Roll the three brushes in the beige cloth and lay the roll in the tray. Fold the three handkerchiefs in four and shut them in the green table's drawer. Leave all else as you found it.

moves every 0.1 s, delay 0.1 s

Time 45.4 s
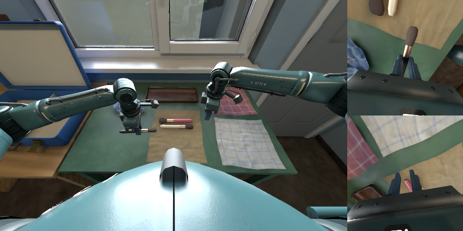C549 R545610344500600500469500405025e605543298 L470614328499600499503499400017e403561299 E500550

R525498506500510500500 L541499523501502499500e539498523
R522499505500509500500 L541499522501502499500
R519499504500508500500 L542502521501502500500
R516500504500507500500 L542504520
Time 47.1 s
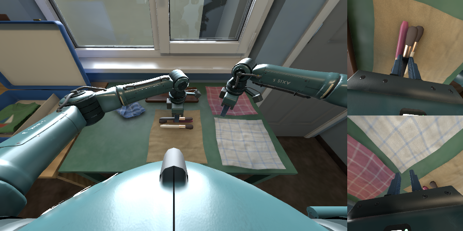C549 R561609347500600500448500414025e611542293 L508619343501600500498500400017e438563311 E500550

L500502484
L500503484499500501500
L500506484
L501509485
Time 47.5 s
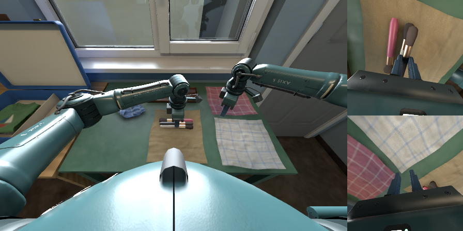C549 R561609347500600500448500414025e611542293 L507620336500600500498500400017e436565310 E500550

L500512488
L500514492
L499514498e498503498
L499511504
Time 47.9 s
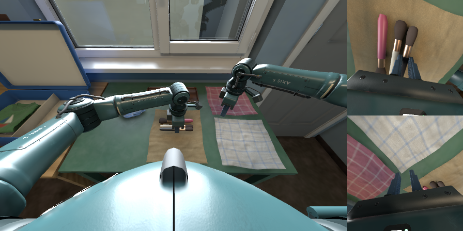C549 R561609347500600500448500414025e611542293 L508625332500600499498499400017e435567309 E500550

L500503509
L500497510
L501491506
L501485501
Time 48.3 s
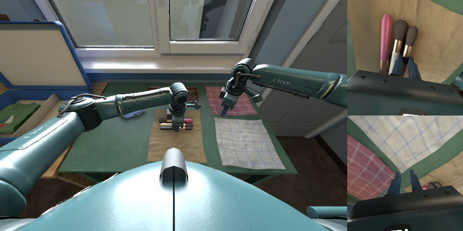C549 R561609347500600500448500414025e611543292 L507625335500600499498499400017e436566309 E500550

R500500500 L501485504
L500489510
L500494514
L500497516
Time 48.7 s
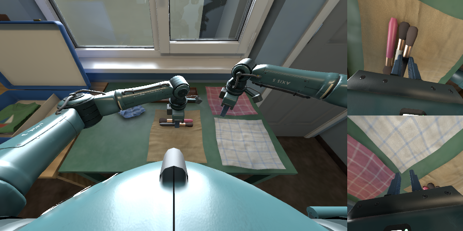C549 R561609347500600500448500414025e611543293 L508620339500600499498499400017e437564311 E500550

L500499517501500500500
L500502516
L500503512
L500503507
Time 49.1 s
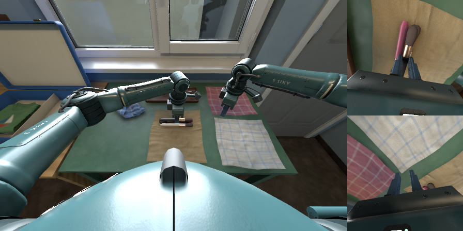C549 R561609347500600500448500414025e611543293 L508621345499600500498500400017e440563311 E500550

hold
L500501501
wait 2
L500501500
L500503499
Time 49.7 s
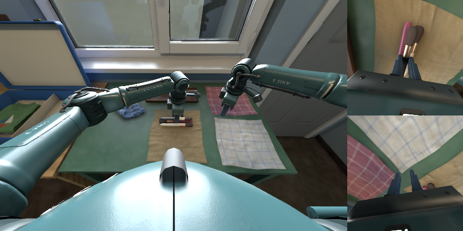C549 R561609347500600500448500414025e611543293 L508621346500600500498500400017e441563311 E500550

L500504499
L500504499
hold
hold
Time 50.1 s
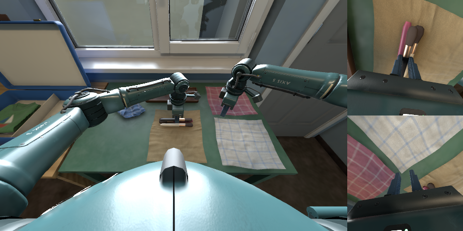C549 R561609347500600500448500414025e611543293 L508623346500600500498500400017e441564311 E500550

hold
L500500500500500500519
hold
hold
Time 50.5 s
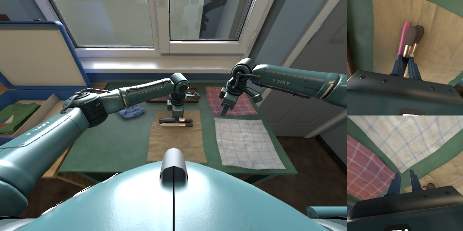C549 R561609347500600500448500414025e611543293 L508623346500600500498500400027e441564311 E500550

hold
hold
hold
hold
